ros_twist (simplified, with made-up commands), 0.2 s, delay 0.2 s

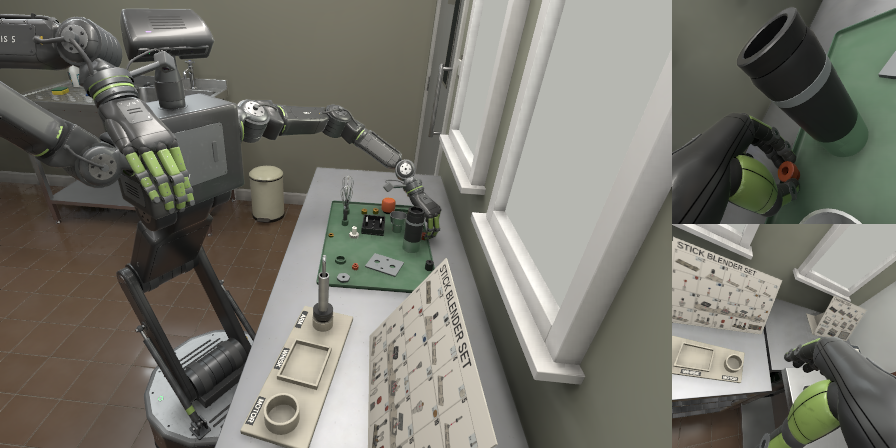R 392 -243 443, 0 0 -100, 100 0 0, 96, tips 15 -12 123, 21 106 124, 4 106 125, -13 107 122, -28 104 102. L 490 560 26, 12 -1 -99, -97 20 -12, 17, tips 15 -32 123, 24 -62 125, 6 -65 126, -10 -40 61, -21 -39 55. Base. Camera 953 -516 721, -53 68 -51, 78 63 3

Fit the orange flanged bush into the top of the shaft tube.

right_twist: {linear: {x: 0.000, y: 0.000, z: 0.000}, angular: {x: 0.00, y: 0.00, z: 0.00}}
right_gripper: {position: 0.096}
right_thumb: {thumb_x: 0.000, thumb_y: 0.000, thumb_z: 0.000}
right_index: {index_x: 0.000, index_y: 0.000, index_z: 0.000}
right_middle: {middle_x: 0.000, middle_y: 0.000, middle_z: 0.000}
right_ring: {ring_x: 0.000, ring_y: 0.000, ring_z: 0.000}
right_little: {little_x: 0.000, little_y: 0.000, little_z: 0.000}
left_twist: {linear: {x: -0.001, y: 0.000, z: 0.071}, angular: {x: 0.00, y: 0.00, z: 0.00}}
left_gripper: {position: 0.001}
left_thumb: {thumb_x: 0.000, thumb_y: 0.000, thumb_z: 0.000}
left_index: {index_x: 0.000, index_y: 0.000, index_z: 0.000}
left_middle: {middle_x: 0.000, middle_y: 0.000, middle_z: 0.000}
left_ring: {ring_x: 0.000, ring_y: 0.000, ring_z: 0.000}
left_little: {little_x: 0.000, little_y: 0.000, little_z: 0.000}
cmd_vel: {linear: {x: 0.000, y: 0.000}, angular: {z: 0.00}}
